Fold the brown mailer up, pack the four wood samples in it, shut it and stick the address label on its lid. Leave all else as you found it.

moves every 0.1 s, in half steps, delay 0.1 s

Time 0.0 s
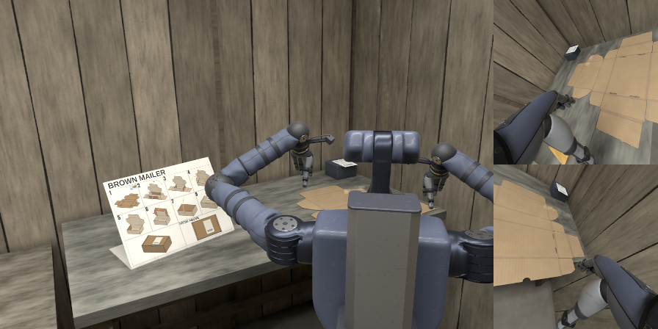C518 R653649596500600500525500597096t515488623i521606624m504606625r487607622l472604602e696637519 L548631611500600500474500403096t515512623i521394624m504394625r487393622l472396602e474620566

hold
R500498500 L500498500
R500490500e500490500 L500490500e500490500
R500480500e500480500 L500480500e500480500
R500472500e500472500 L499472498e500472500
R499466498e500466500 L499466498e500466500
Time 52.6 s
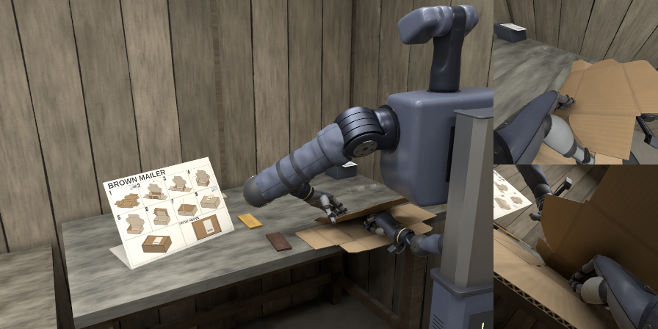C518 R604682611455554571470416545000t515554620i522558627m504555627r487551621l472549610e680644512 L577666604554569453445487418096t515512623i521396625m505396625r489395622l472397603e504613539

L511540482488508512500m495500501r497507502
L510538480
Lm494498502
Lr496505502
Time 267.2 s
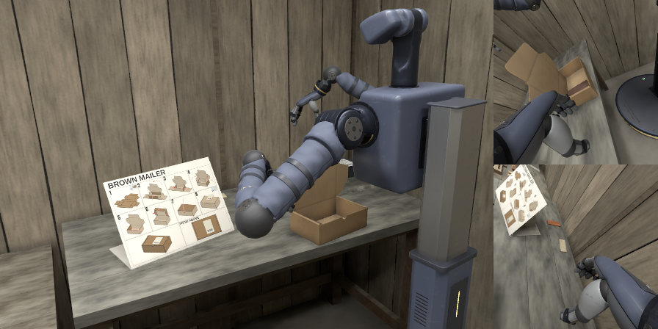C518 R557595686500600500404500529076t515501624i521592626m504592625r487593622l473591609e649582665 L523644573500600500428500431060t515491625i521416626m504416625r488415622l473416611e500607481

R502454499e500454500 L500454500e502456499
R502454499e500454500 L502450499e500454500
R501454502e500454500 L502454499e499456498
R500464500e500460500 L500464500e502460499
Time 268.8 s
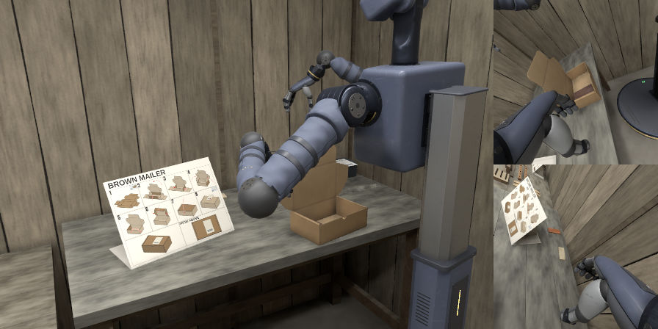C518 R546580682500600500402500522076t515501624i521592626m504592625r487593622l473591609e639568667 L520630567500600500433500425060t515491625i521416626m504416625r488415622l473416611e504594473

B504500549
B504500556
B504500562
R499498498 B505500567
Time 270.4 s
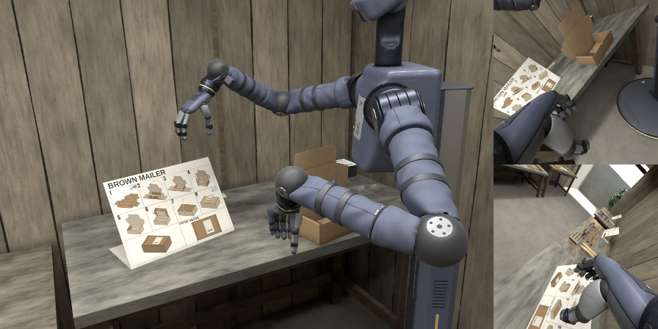C518 R453580582500600500421500439076t515501624i521592626m504592625r487593622l473591609e525568645 L525630489500600500514500401060t515491625i521416626m504416625r488415622l473416611e586593417

B504500553
R502500504 B504500546
B503500539
L499500503 B502500531
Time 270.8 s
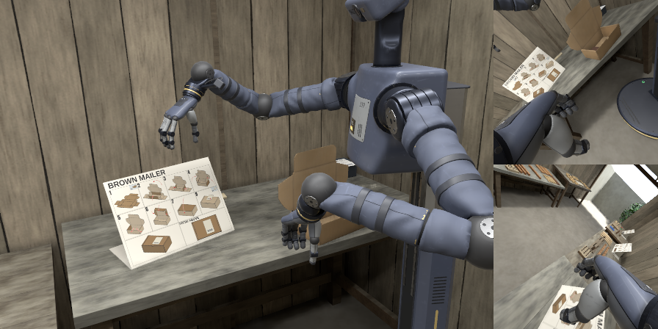C518 R448580559500600500431500428076t515501624i521592626m504592625r487593622l473591609e509568632 L532630477500600500528500404060t515491625i521416626m504416625r488415622l473416611e604593415

R501498502500502500500 B502500522
R502498504 B501500513
R500500504 L499498503 B501500505
B506500497
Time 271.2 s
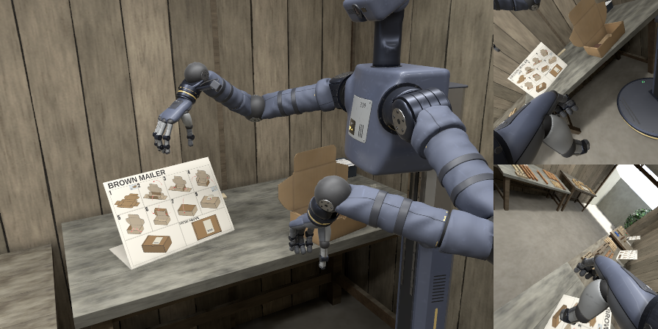C518 R447580552500600500433500425076t515501624i521592626m504592625r487593622l473591609e504568627 L535630474500600500533500406060t515491625i521416626m504416625r488415622l473416611e609594415

B515500490
B526500484
B535499479
R489506501 B544499475
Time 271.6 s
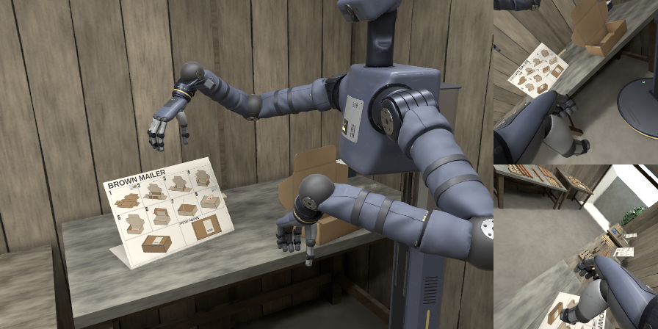C518 R437580559500600500430500429076t515501624i521592626m504592625r487593622l473591609e499568631 L522630477500600500528500404060t515491625i521416626m504416625r488415622l473416611e592594414

L494502501 B552499471
B558499467
B561498462
B564498460
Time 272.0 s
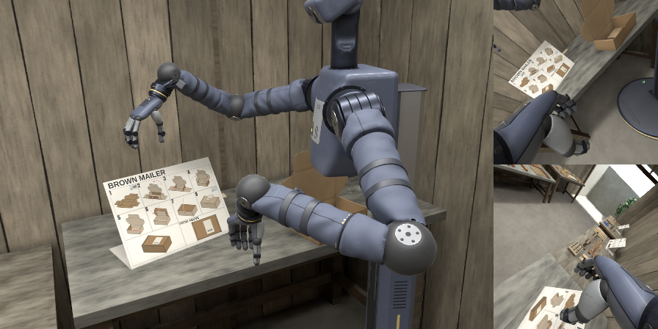C518 R414580574500600500423500436076t515501624i521592626m504592625r487593622l473591609e483568639 L490630483500600500518500402060t515491625i521416626m504416625r488415622l473416611e553594413

R500500504 B565498460
B565498460
R501500502 B562498461
B558498465
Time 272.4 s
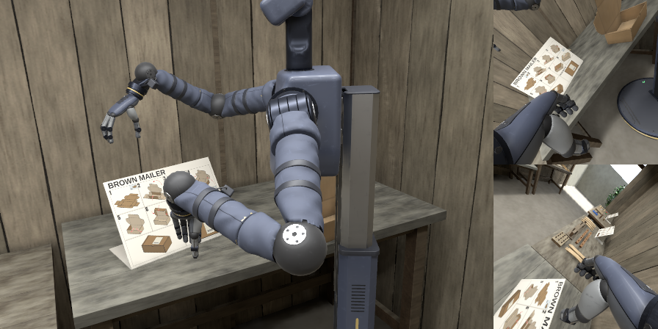C518 R391581595500600500416500446076t515501624i521592626m504592625r487593622l473591609e467568651 L454630496500600500506500400060t515491625i521416626m504416625r488415622l473416611e509594418

B552498469
B544499473
B535499479
R507496497 B526499484
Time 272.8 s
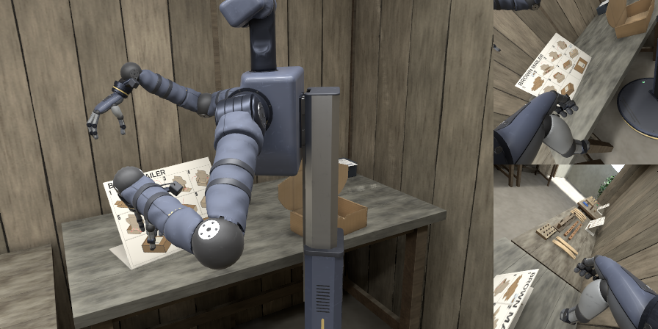C518 R375581611500600500411500454076t515501624i521592626m504592625r487593622l473591609e457568661 L430631507500600500497500400060t515491625i521416626m504416625r488415622l473416611e479594425

R506496495 B516499490
hold
hold
hold
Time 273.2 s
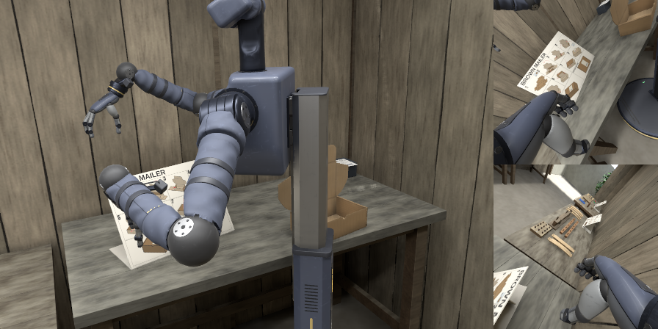C518 R373581614500600500411500455076t515501624i521592626m504592625r487593622l473591609e455568662 L426630509500600500496500400060t515491625i521416626m504416625r488415622l473416611e473594426

hold
hold
hold
L500500500
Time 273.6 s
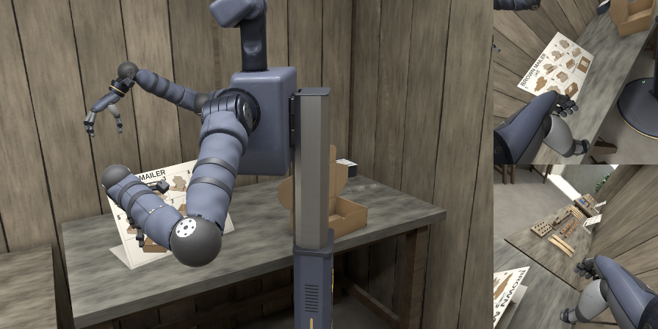C518 R373581614500600500411500455076t515501624i521592626m504592625r487593622l473591609e455568662 L426630509500600500496500400060t515491625i521416626m504416625r488415622l473416611e473594427

hold
hold
hold
R510538526
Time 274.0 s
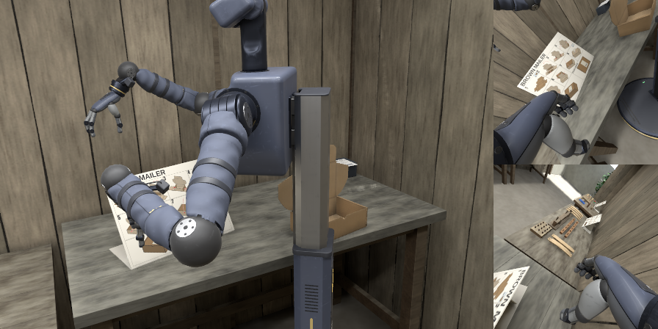C518 R374580614500600500410500455076t515501624i521592626m504592625r487593622l473591609e455568662 L426630509500600500495500400060t515491625i521416626m504416625r488415622l473416611e473594427

R521574550
R527584558
R530582559
R528584555498498501500
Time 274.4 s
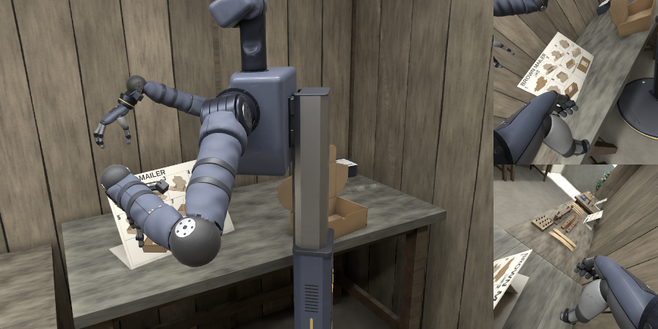C518 R379598626500600500410500455076t515501624i521592626m504592625r487593622l473591609e467577669 L426630509500600500495500400060t515491625i521416626m504416625r488415622l473416611e473594427

R525584554
R524584555
R524584557
R527584558
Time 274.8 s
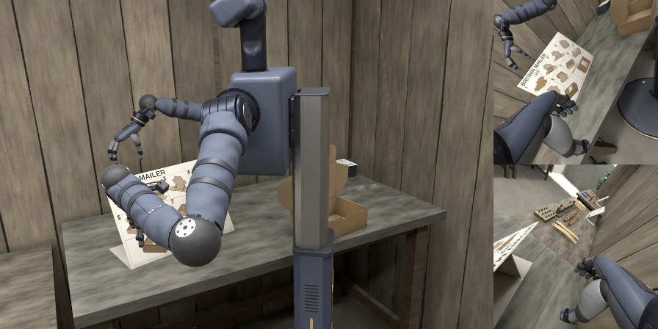C518 R384617638500600499411499455076t515501624i521592626m504592625r487593622l473591609e479584674 L426630509500600500495500400060t515491625i521416626m504416625r488415622l473416611e473594427

R528584555
R525584554501498502500
R525582554e535510508
R526582556
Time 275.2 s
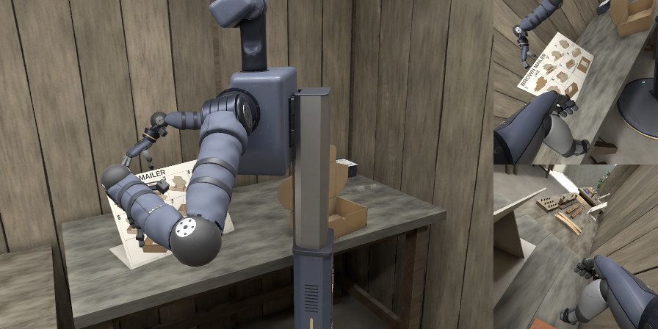C518 R390635651499600500411499454076t515501624i521592626m504592625r487593622l473591609e489587676 L426630509500600500495500400060t515491625i521416626m504416625r488415622l473416611e473594427

R526584556
R526584556
R526582556500498500500
R525584554
